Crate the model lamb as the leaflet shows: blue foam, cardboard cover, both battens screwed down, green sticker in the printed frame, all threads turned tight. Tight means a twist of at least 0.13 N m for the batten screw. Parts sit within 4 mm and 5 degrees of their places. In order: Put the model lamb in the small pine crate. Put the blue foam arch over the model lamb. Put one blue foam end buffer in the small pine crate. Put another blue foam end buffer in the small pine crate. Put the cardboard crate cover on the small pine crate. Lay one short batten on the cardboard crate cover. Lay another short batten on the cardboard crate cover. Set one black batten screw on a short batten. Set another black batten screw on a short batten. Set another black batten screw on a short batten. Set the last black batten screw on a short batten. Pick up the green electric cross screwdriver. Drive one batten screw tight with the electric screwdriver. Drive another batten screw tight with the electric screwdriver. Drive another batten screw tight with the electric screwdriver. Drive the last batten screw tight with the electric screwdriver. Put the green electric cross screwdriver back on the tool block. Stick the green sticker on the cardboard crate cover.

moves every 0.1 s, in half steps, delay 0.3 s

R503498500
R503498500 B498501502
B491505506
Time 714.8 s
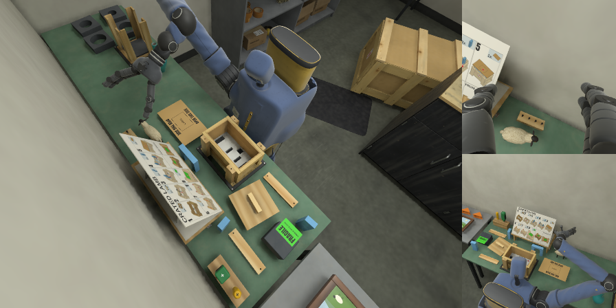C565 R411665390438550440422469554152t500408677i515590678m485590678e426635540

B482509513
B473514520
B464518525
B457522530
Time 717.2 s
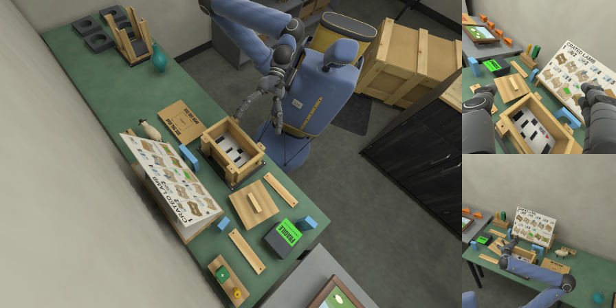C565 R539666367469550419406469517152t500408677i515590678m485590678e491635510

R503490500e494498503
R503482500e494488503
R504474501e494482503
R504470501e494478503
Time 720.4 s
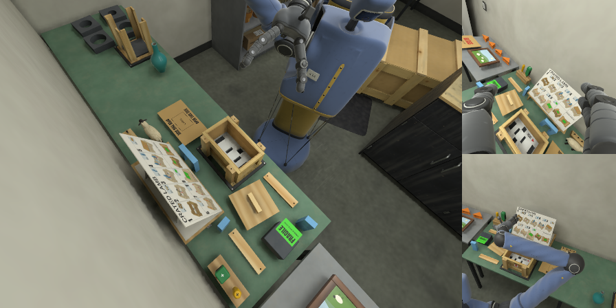C565 R539604367469550419406469517152t500408677i515590678m485590678e491576510

R504452501e494464503
R504454501e493464504
R504456501e493464504
R503454500e493464504
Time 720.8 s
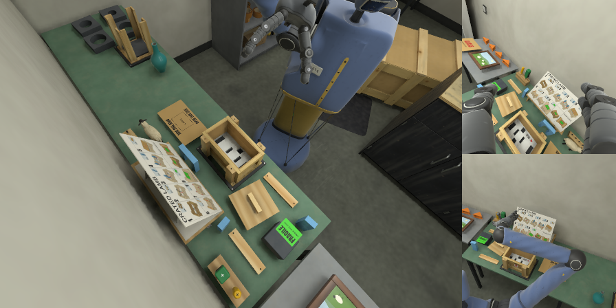C565 R539595367469550419406469517152t500408677i515590678m485590678e491567510

R503452500e493464504
R504454501e493464504
R504454501e493464504
R504454501e493464504
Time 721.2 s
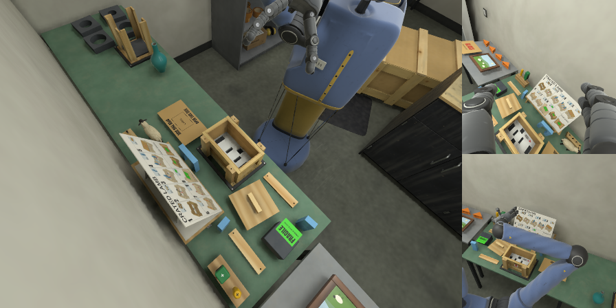C565 R539585367469550419406469517152t500408677i515590678m485590678e491557510

R504454501e493464504
R504454501e492464503
R504458501e492464503
R504464501e492466503
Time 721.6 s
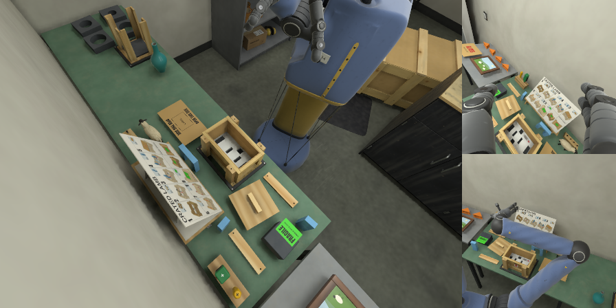C565 R539576367469550419406469517152t500408677i515590678m485590678e491548510

R504470501e492472503
R504476501e493484504
R504482501e493494504
hold
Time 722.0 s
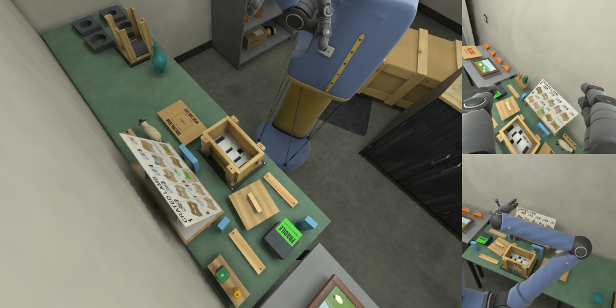C565 R539568367469550419406469517152t500408677i515590678m485590678e491539510

hold
hold
hold
hold
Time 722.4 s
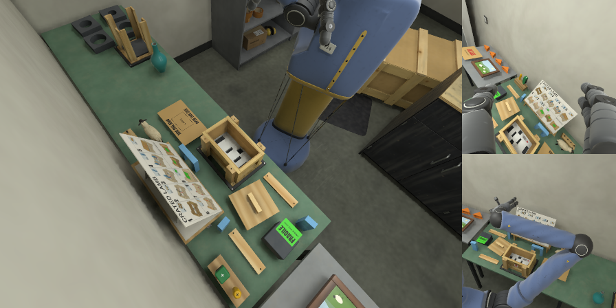C565 R539566367469550419406469517152t500408677i515590678m485590678e491535510

R504488501e493498504
R504476501e493486504
R504462501e493472504
R507452501e494466503
R506442500e496462504
R504444501e496464504
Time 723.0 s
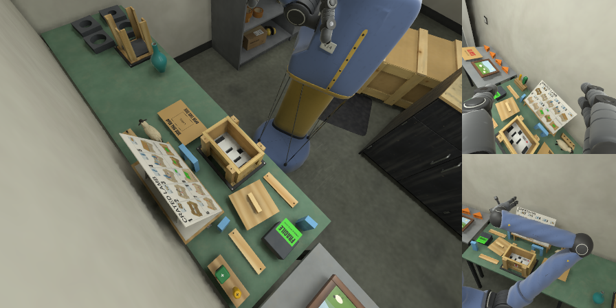C565 R539564367469550419406469517152t500408677i515590678m485590678e491533510

R504450501e493466504
R504456501e492468503
R504460501e492468503
R504456501e493466504
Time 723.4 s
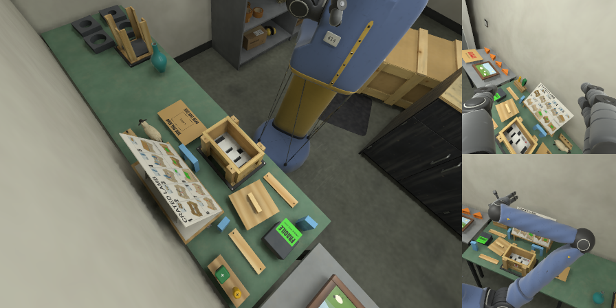C565 R539553367469550419406469517152t500408677i515590678m485590678e491524510

R504454501e493466504
R504456501e493466504
R504456501e493466504
R504456501e493466504
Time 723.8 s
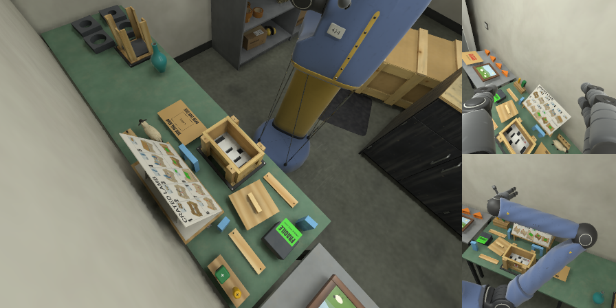C565 R539544367469550419406469517152t500408677i515590678m485590678e491515510

R506456500e493466504
R506462500e492468503
R504472501e489474503
hold
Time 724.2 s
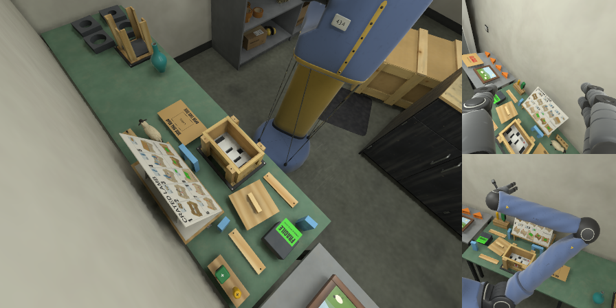C565 R539535367469550419406469517152t500408677i515590678m485590678e491506510

hold
hold
hold
hold
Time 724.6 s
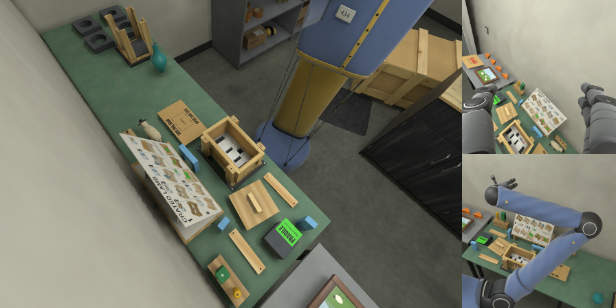C565 R539530367469550419406469517152t500408677i515590678m485590678e491499510

R493512504500504494500t500504500i500496500m500496500
R479534507503508486500t500512500i500488500m500488500
R461556512503512477500
R445572513503516472500t500510499i500490499m500490499e452560520
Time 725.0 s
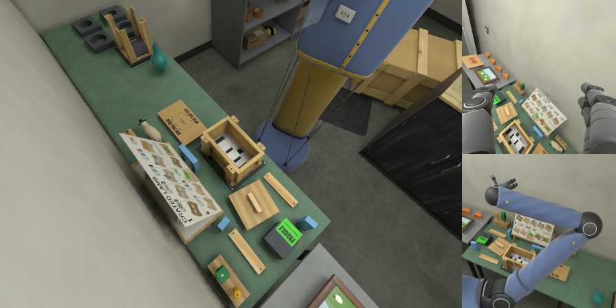C565 R539530367469550419406469517152t500408677i515590678m485590678e491499510

R432586518504520467500t500508499i500490499m500490499e448568524
R429594520507522465500t500507500i500489500m500489500e445576525
R429600520508526463500t500506500i500488500m500488500e446578523
R428602519508528463500t500506500i500487500m500487500e451580522
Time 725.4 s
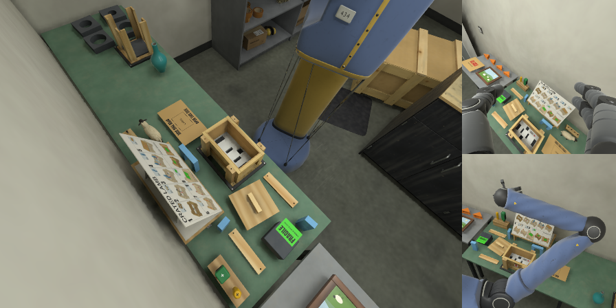C565 R528544369470557424405486527131t500422677i515576678m485576678e484507512

R427600518507528465500t500507500i500488500m500488500e454582524
R425602519508530466500t500508500i500488500m500488500e458580526
R425602519508530469500t500508500i500488500m500488500e463578523
R425600519508532469500t500509500i500488500m500488500e468574521
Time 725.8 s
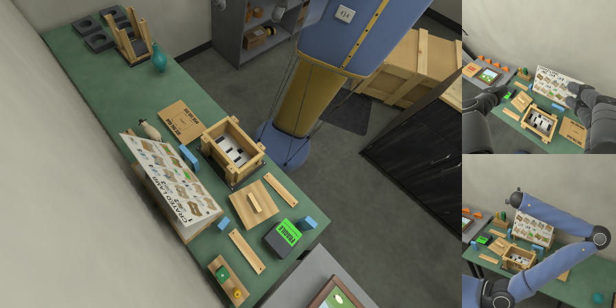C565 R512566373474569432411510544108t500430677i515561678m485561678e474522516

R425600519508532469500t500509500i500489500m500489500e472570520
R425600519510534470500t500510500i500495500m500495500
R425600519511534472500t500510500i500496500m500496500
R425600519511534474500t500511500
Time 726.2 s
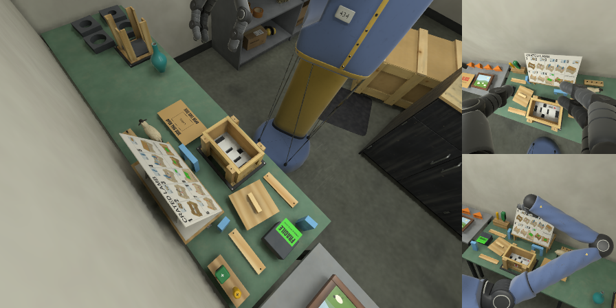C565 R494589377478579442428527564084t500440677i515547678m485547678e466537520

R425602519511536474500t500502500i500497500m500497500e483552511
R425600519510538476500t500508499i500492499m500492499e487544507
R425600519511538477500t500502500i500499500m500499500e487542502
R427602520513538479500t500509499i500496499m500496499e487540496
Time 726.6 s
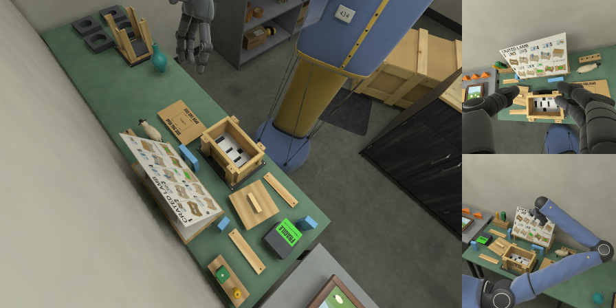C565 R477612381483587454453534582066t500453677i515542678m485542678e461550522

R425600519514538480500t500501500i500504500m500504500e489532489
R424600518513538482500
R424600518514540483500i500504501m500504501
R425600519514540486500
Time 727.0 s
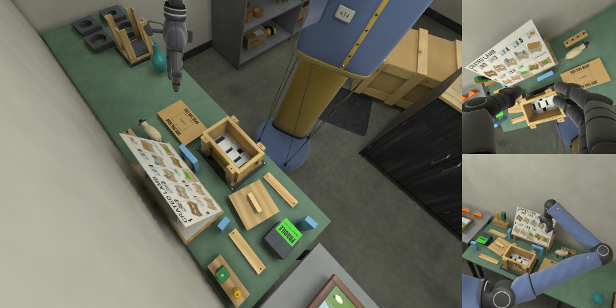C565 R463632385488593464481533592059t500457676i515538678m485538678e458558521

R425600519514540486500e491520460
R424600520515540487500
R424598518515542490500
R427600518515540490500
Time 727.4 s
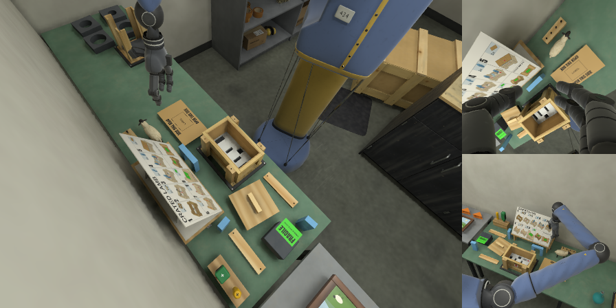C565 R443657389494598479516522596062t500457676i515542678m485542678e456564515

R431600516514538491500e492528434
R438600515514534494500
R449598512511528497500
R461598512510522498500
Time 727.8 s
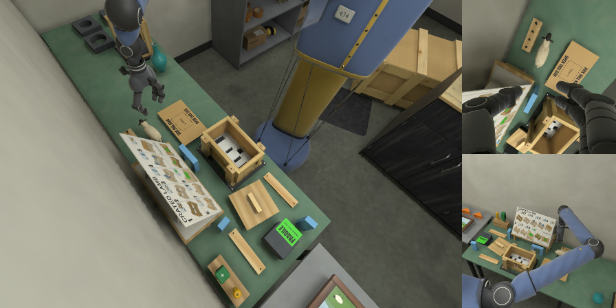C565 R427680393500600492546507589062t500457676i515542678m485542678e454569504

R469594509507518501500
R477592506504514501500
R489588503503508500500
R494582503501504501500e498560470
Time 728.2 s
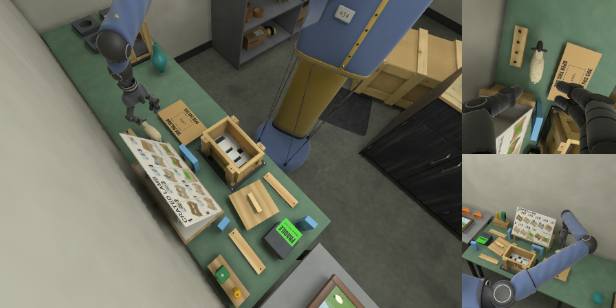C565 R416699395503600500561498579062t500457676i515542678m485542678e453576491

R500564500
R503546503
R504520499499500501500
hold
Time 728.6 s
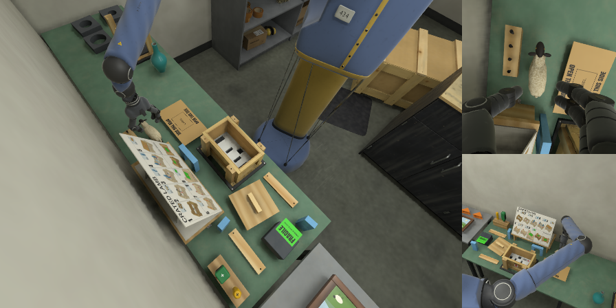C565 R412721396503600504567495574062t500457676i515542678m485542678e453587483

hold
hold
hold
hold
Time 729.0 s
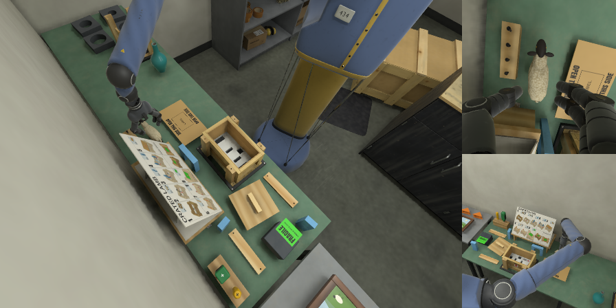C565 R412726396503600503567495574062t500457676i515542678m485542678e453590482

R504496501
R507494501
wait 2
R504496501
hold
